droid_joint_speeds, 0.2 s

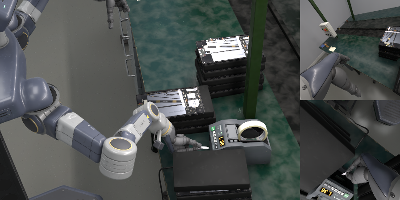R joints 59 89 -115 105 43 -58 -93, 540 -328 57, 90 -32 -30, -28 11 -95, 0, tips 15 41 124, 17 52 125, 7 45 63, -10 41 57, -22 41 52. L joints 36 106 -58 103 75 -116 103, 469 140 335, 11 -20 -97, -78 -63 4, 96, tips 15 12 123, 21 -106 124, 4 -106 125, -13 -107 122, -28 -104 102. Torso joints 554. Camera 18 -1316 1386, 25 67 -70, 91 -41 -7

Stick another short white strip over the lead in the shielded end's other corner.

[0.04, 0.09, 0.11, 0.07, 0.03, -0.02, 0.01, 1.00, -0.008, -0.042, 0.015, -0.006, 0.040, 0.015, 0.000, 0.000, 0.000, 0.000, 0.000, 0.000, 0.000, 0.000, 0.000, 0.00, 0.00, 0.00, 0.00, 0.00, 0.00, 0.00, 0.00, 0.000, 0.000, 0.000, 0.000, 0.000, 0.000, 0.000, 0.000, 0.000, 0.000, 0.000, 0.000, 0.000, 0.000, 0.000, 0.000]
